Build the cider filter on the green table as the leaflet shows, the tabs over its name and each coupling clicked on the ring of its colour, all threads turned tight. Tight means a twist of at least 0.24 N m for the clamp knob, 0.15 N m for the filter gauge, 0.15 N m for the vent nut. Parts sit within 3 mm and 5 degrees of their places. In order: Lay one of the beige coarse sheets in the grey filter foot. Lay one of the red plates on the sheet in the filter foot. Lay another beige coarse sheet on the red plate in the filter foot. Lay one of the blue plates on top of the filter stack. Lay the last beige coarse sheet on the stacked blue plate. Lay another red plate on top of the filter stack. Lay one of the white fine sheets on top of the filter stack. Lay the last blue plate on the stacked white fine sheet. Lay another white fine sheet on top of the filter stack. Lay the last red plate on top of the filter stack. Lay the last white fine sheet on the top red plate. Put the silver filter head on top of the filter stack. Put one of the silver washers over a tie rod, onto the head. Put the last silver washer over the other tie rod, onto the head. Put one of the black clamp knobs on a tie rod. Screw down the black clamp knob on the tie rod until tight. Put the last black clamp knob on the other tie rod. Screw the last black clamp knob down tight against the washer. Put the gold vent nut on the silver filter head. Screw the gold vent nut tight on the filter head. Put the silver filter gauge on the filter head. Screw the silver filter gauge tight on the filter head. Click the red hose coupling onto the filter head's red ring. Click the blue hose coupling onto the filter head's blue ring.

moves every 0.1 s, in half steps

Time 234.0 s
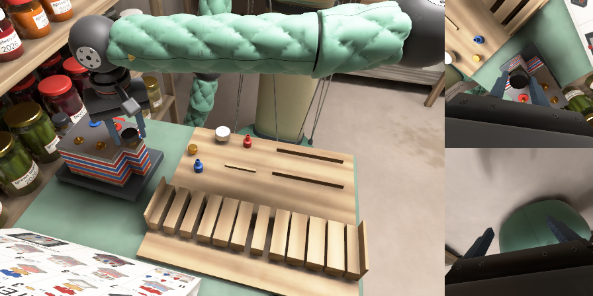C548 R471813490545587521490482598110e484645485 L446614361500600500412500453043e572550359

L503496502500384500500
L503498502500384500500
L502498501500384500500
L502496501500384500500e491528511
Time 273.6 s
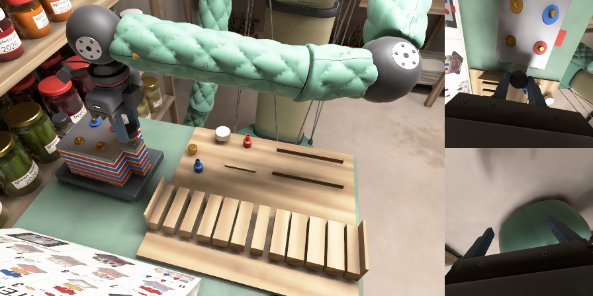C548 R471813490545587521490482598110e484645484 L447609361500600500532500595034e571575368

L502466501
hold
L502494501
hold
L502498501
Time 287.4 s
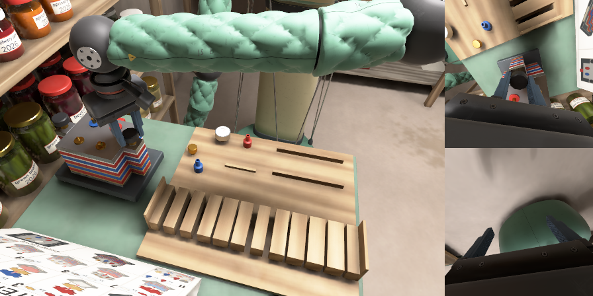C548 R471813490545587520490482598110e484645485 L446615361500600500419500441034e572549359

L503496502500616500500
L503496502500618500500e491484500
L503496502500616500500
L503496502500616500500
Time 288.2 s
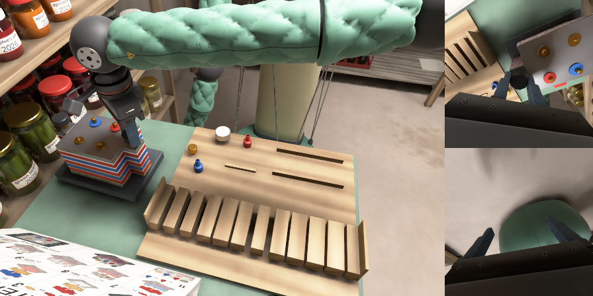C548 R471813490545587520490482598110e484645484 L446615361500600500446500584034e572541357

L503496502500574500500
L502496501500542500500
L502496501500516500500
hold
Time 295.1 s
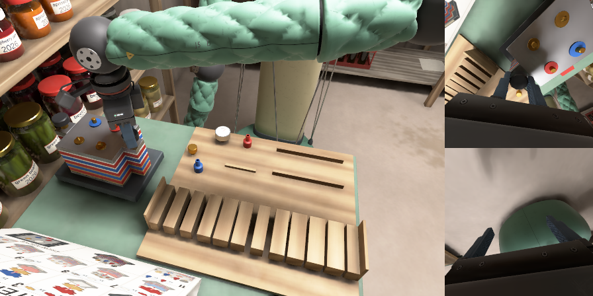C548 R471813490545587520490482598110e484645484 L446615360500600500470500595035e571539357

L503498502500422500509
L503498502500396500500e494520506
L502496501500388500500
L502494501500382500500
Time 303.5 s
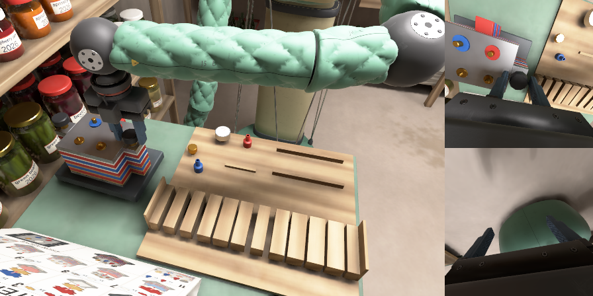C548 R471813490545587521490482598110e484645485 L446615360500600500599500486044e573562362

L503498502500388500500e491534516
L502496501499402502500
L504496500498426499500
L503498502500456500500
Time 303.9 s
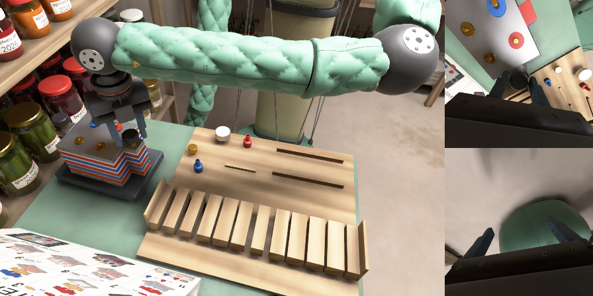C548 R471813490545587521490482598110e484645485 L447615361500600500585500552044e573568365

L502496501500490500486
L504498500500532500500e496486495
L503496502500570500500
L503496502500598500500
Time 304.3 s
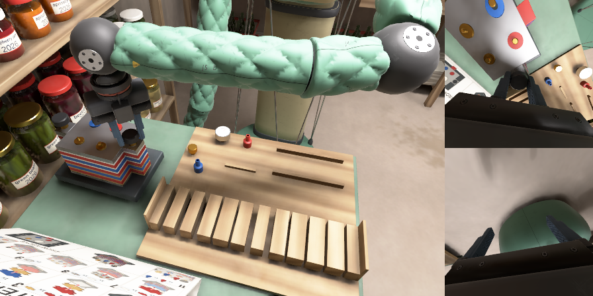C548 R471813490545587520490482598110e484645484 L446616361500600500593500538034e573566364

L503496502500612500500e494468490
L503496502499616502500
L503496502499618502500
L503496502500618500500e492472493
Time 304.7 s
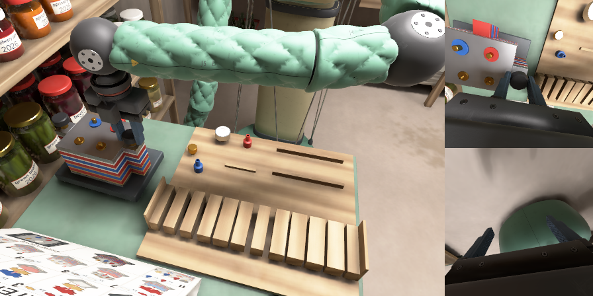C548 R471813490545587520490482598110e484645484 L446616361500600500592500460034e573560362

L503496502500618500500
L503496502500616500500e492470493
L503496502500616500500
L503496502500618500500
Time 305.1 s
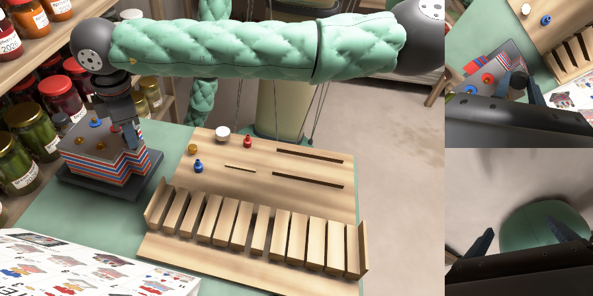C548 R471813490545587520490482598110e484645484 L446616360500600500533500406034e573554360

L503496502500618500500e492480498
L503496502500616500500
L503496502500618500500
L503496502500606500500e489484499
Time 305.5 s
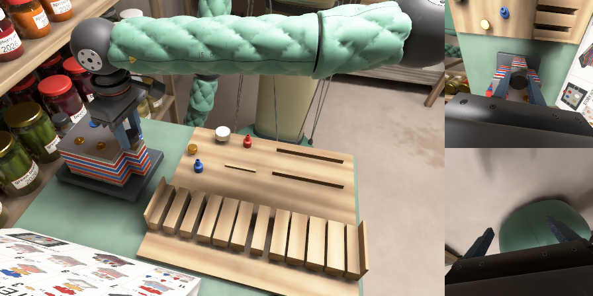C548 R471813490545587521490482598110e484645485 L446616360500600500452500412034e573550359

L503496502500594500500
L503496502500578500500
L503496502500566500500
L503496502500566500500e490492501
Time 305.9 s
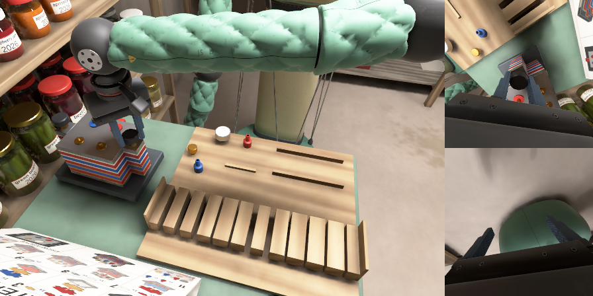C548 R471813490545587520490482598110e484645484 L446616360500600500412500452034e572547358

L503496502500568500500
L503496502500566500500
L502496504500560500500
L502496504500542500500
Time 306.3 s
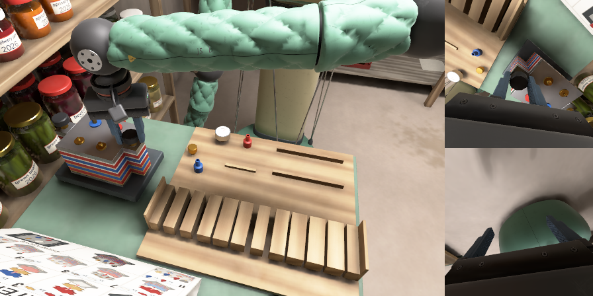C548 R471813490545587521490482598110e484645484 L446616360500600500400500494036e572545358

hold
hold
hold
L503496502500504500510
L503496502500504500509
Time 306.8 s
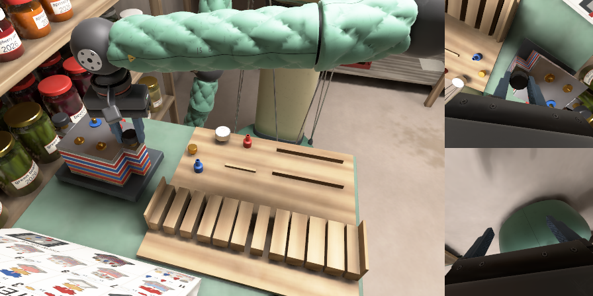C548 R471813490545587520490482598110e484645484 L446616361500600500400500501035e572545358

hold
L503496502500502500500
L502482501
L502456501e497478498
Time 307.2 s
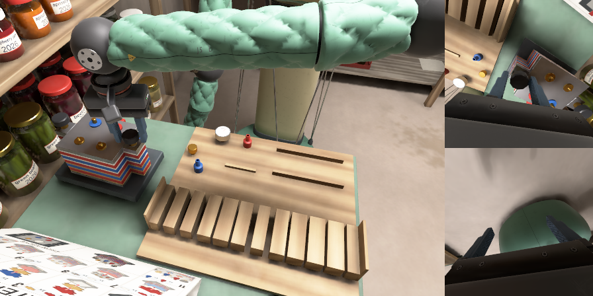C548 R471813490545587520490482598110e484645484 L447615361500600500400500502044e572544358

L507430504500494500500e499468495
L514416508500484500500e507466492
L532448516500458500500e524486491
L555506529500426500500e542520492
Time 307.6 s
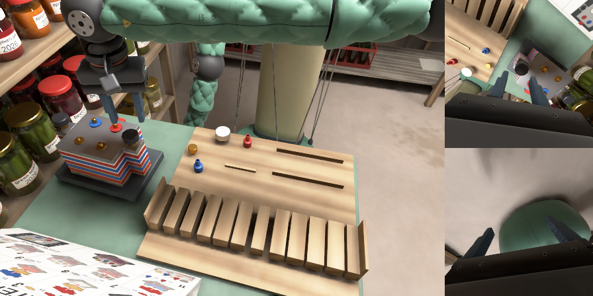C548 R471813490545587520490482598110e484645484 L449601362500600500401500488044e575537355

L569558540500404500496e556556495
L574574544502396501500e557564498
L574574544502394501500
L572572543500394500500
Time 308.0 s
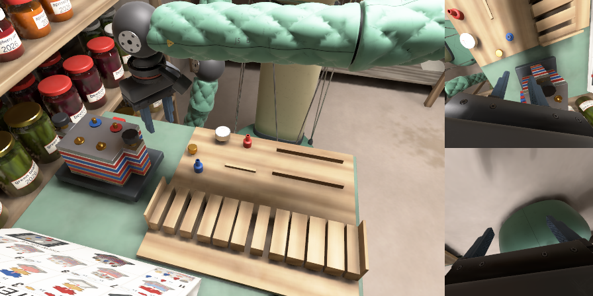C548 R471813490545587521490482598110e484645484 L463615370499600500432500427040e588548354

L572576543501394498500
L562576537501400498500
L547572527500412500500
L526560515500434500500e519550515
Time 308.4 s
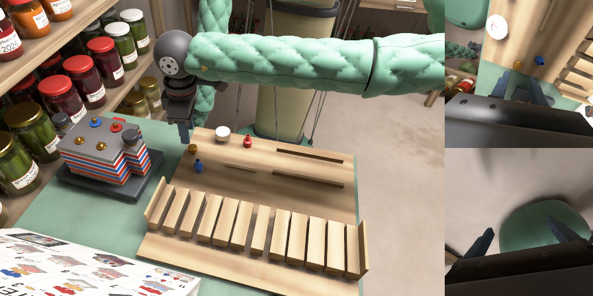C548 R471813490545587520490482598110e484645484 L475631378500600500495500400040e599563357

L512544507500456500500
L503518502500478500500
L501506503
hold
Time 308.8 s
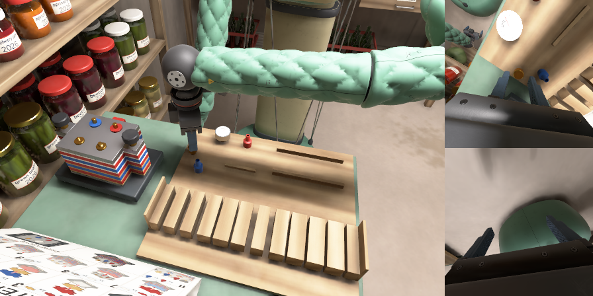C548 R471813490545587521490482598110e484645484 L477637378500600500516500401040e600567359

hold
hold
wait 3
L501512503
L501526503
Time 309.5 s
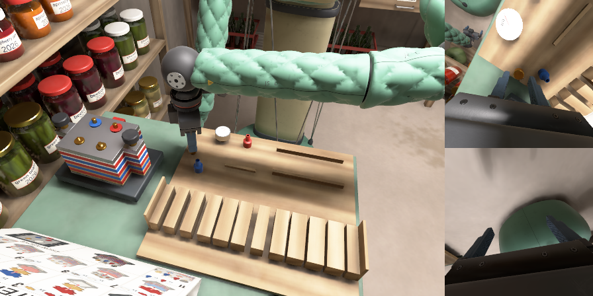C548 R471813490545587520490482598110e484645484 L476639378500600500516500401040e600568359

L501534503
L500530500
L501520503
L502504501500500500475
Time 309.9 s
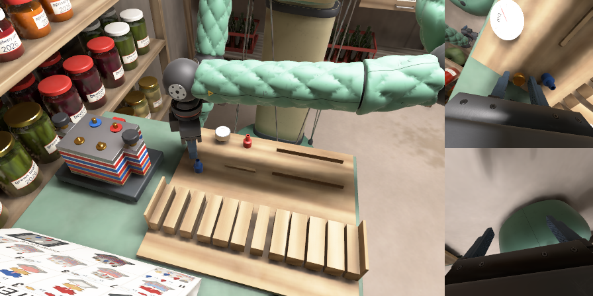C548 R471813490545587521490482598110e484645484 L476644378500600500516500401040e599571360

hold
L502496501
hold
hold
hold
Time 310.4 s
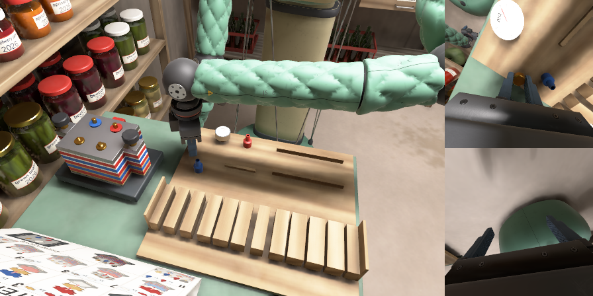C548 R471813490545587520490482598110e484645484 L476644378500600500516500401024e599571360

L502492501500498500500
L502470501500488500500
L502440501500474500500
L501406503499454502500e501474489
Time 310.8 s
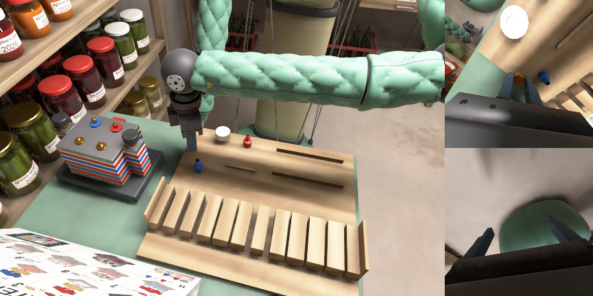C548 R471813490545587521490482598110e484645484 L476637378500600500528500404024e600570360

L499380502500432500500e497470489
L485370498500412500500e482472492
L466380492500402500500e458478497
L431410484500396500500
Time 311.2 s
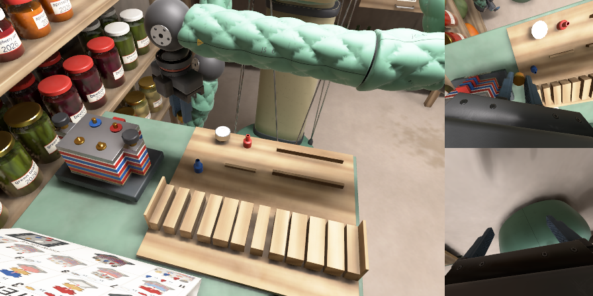C548 R471813490545587520490482598110e484645485 L471612377500600500579500438024e597564358

L404440475500394500500
L382462472500392500500
L374474470500394500500e376502535
L370478469497392501500e370496543
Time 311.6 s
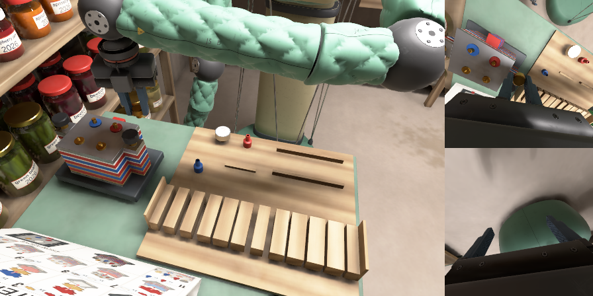C548 R471813490545587521490482598110e484645484 L447605371501600501599499510024e575564363

L374478467497394501500e371492548
L379482470497394501500e371490556
L388492470497394501500e377490561
L412512477496400502500e400500558
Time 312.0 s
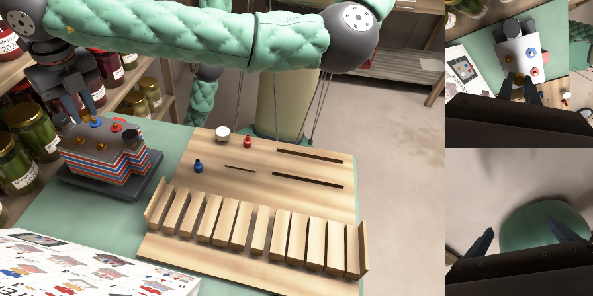C548 R471813490545587520490482598110e484645484 L422603364501600501566498575024e549562373

L442534485496412502500e433514549
L471544490499430502500e460522537
L491538495499454502500
L501524498499476502500
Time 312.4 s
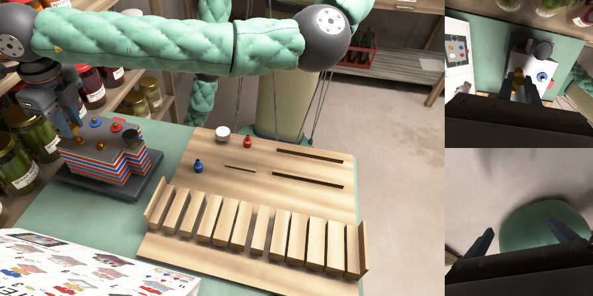C548 R471813490545587521490482598110e485645484 L416611363500600500527499596024e541566380

hold
hold
L503496502
hold
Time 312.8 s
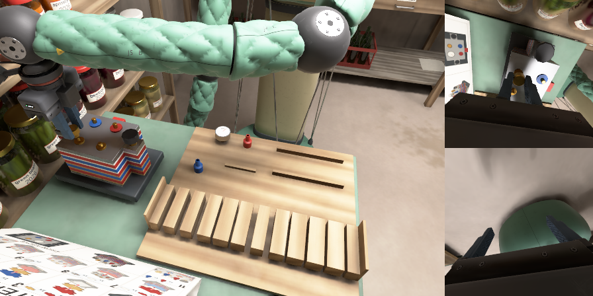C548 R471813490545587520490482598110e484645484 L416612363500600500526500597024e541567380

L504500500
L505504499
L507506500
L504506500
